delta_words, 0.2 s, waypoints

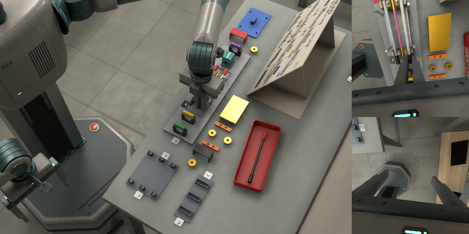R -419 1174 456, 0 100 0, -69 0 -72, 128. L 17 1272 805, -1 100 0, 85 0 -52, 11. Base. Camera 2198, -4 86 52, 100 5 0

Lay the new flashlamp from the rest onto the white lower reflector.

R right 0 L down 5 tipaway 0 close 11 B500500500
